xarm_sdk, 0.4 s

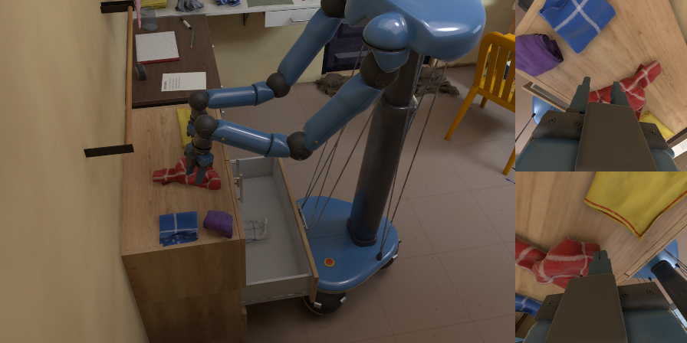R 612 -94 853, 5 1 -100, -74 -67 -4, 1. L 648 142 932, 24 0 -97, 56 -82 14, 40. Base. Camera 643 1333 2124, -13 -70 -71, -98 17 1
right.set_servo_cartesian([612.1, -94.1, 852.8, -177.6, -1.5, -47.7])
right.set_gripper_position(8)
left.set_servo_cartesian([648.1, 141.8, 931.8, 171.7, -11.4, 36.0])
left.set_gripper_position(362)
base.move(0.0, 0.0, 0.0)

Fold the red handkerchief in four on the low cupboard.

right.set_servo_cartesian([589.8, -113.9, 852.0, -175.9, -1.7, -63.3])
right.set_gripper_position(9)
left.set_servo_cartesian([648.1, 141.7, 931.8, 171.7, -11.4, 36.0])
base.move(0.1, 0.0, 0.0)
